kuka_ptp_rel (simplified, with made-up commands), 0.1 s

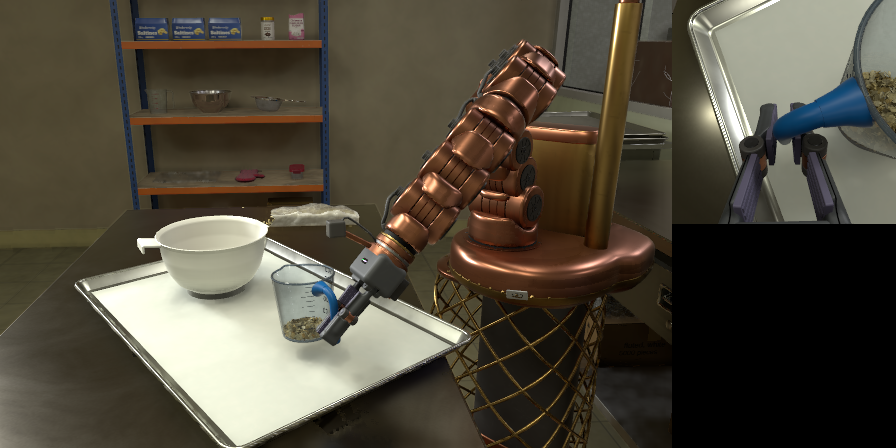R joints 5 11 -25 22 6 7 65, 729 80 85, 64 -27 -72, -49 -86 -12, 11. Torso joints 594. Camera 1277 602 488, -70 -65 -30, -68 73 -1

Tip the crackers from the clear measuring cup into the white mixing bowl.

PTP_REL {A1 0.29, A2 -0.24, A3 2.70, A4 0.19, A5 -0.19, A6 -0.37, A7 -1.58}
GRIP(0.2)
